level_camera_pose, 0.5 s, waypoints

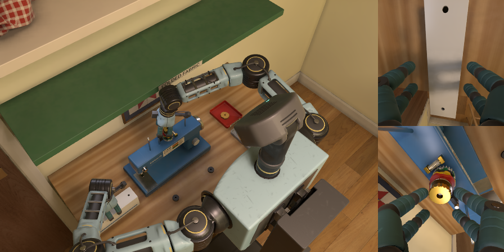R -101 1101 775, -18 98 11, 8 12 -99, 35, tips 18 -26 131, 19 26 131, -19 25 131, -19 -25 131. L -310 1245 509, -10 99 13, 64 16 -75, 72, tips 19 44 131, 19 -44 131, -19 -44 131, -19 44 131. Base. Camera 1349, 0 81 58, 100 0 0
R475775444482598511508512401035t500500500i500500500m500500500r500500500 L423811377490599513564516425072t500500500i500500500m500500500r500500500 B500500500

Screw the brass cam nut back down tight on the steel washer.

R478776440489599504598512484035 L423811377490599511564515425072t499500500 B500501501
